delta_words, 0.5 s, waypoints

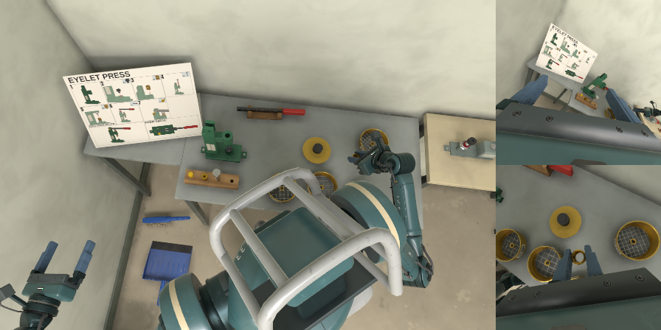R 382 1069 391, -31 86 41, 80 0 60, 24. L -421 820 66, 13 30 95, 93 -36 -1, 110. Base. Camera 1999, 1 95 32, 100 -1 0

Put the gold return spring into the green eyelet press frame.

R left 188 up 54 away 64 ccw 22 tipleft 1 close 6 L right 0 B500500500
